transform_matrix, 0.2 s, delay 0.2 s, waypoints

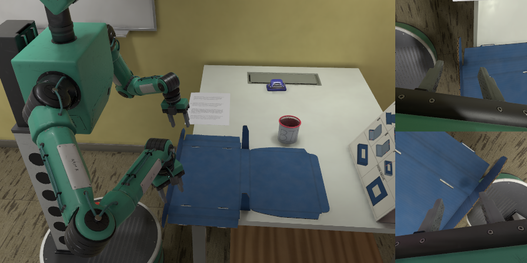R 406 -201 79, 14 6 -99, -74 -66 -14, 60. L 381 232 71, 19 -1 -98, 96 -22 19, 60. Base. Camera 590 -1124 1030, -8 80 -59, 100 8 -2
right matrix: 0.664 -0.735 0.137 0.406 -0.746 -0.663 0.056 -0.201 0.050 -0.140 -0.989 0.079; gripper: 0.060
left matrix: 0.223 0.956 0.192 0.381 0.974 -0.225 -0.014 0.232 0.030 0.190 -0.981 0.071; gripper: 0.060
base: 0.000 0.000 0.000

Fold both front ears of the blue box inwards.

right matrix: 0.210 -0.955 0.208 0.372 -0.977 -0.215 -0.001 -0.246 0.046 -0.203 -0.978 0.072
left matrix: 0.223 0.956 0.193 0.380 0.974 -0.225 -0.013 0.233 0.031 0.191 -0.981 0.070
base: 0.000 0.000 -0.001
